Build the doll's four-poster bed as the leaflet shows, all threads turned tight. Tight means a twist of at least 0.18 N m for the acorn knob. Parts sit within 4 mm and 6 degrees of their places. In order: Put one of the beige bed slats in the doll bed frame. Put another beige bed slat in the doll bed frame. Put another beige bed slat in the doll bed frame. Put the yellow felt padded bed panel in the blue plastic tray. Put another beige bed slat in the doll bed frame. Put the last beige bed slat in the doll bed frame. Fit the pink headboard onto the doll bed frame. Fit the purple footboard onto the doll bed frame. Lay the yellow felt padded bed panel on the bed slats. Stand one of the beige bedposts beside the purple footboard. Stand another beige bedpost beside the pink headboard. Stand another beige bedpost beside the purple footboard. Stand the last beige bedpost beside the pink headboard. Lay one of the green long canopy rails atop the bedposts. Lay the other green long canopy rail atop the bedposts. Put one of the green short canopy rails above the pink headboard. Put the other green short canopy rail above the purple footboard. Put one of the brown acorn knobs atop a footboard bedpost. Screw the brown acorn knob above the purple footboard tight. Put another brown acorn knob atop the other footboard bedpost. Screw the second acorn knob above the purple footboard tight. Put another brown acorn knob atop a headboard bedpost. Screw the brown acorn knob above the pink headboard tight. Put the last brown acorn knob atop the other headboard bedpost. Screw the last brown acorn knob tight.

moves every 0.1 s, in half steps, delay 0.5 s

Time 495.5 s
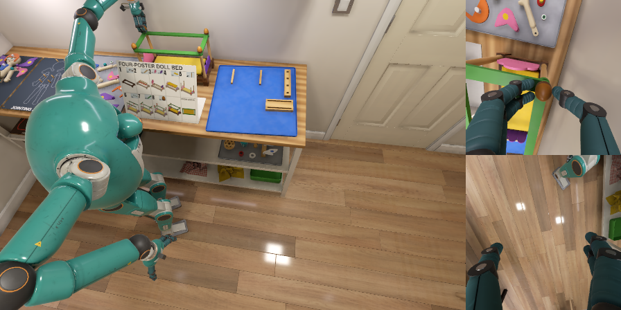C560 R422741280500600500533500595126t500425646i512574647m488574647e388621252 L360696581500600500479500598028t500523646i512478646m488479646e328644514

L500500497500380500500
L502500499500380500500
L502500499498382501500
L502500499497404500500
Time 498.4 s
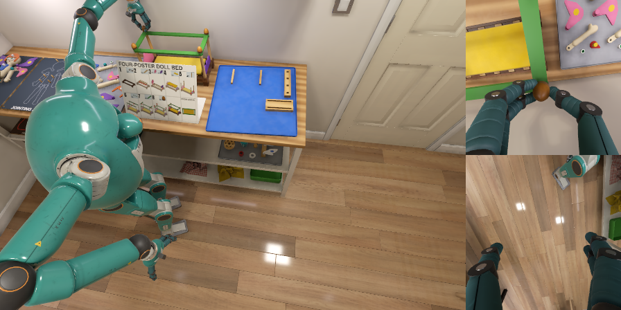C560 R422741280500600500533500595126t500425646i512574647m488574647e388621252 L360696582501600500415501552015t500516644i512483646m488484646e328645515

L500498500503554500500t500484493i500515495
L500498500500554500500t500485493i500514495m500512495
L501500502500554500500t500483492i500516494m500514495
L501500502500556500500t500485494i500513496m500511496
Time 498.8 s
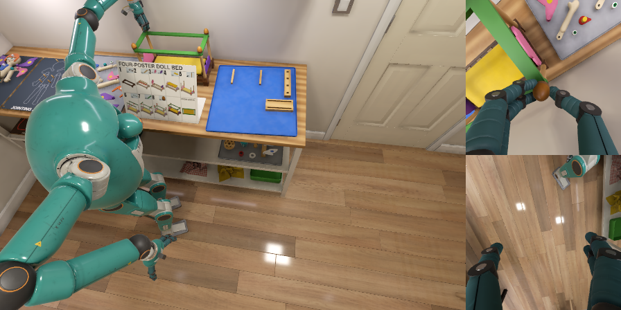C560 R422741280500600500533500595126t500425646i512574647m488574647e388621252 L360696582500600499439501579015t500515645i512483646m488484646e329645515

L500498500502556499500
L498498501502554499500t500486494
L498500501503554500500
L501500502501556502500t500484493i500514495m500512495
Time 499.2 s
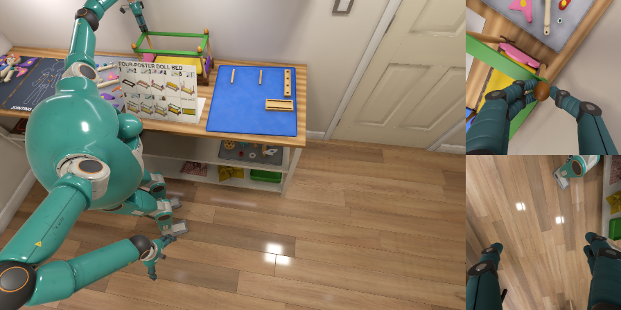C560 R422741280500600500533500595126t500425646i512574647m488574647e388621252 L360696582500600499475501597015t500516645i512483646m488484646e329645515

L501498502501556502500t500482492i500515494m500513495
L501498502502554499500t500481491i500517494m500515494
L498498501502554499500
L500498500502556499500
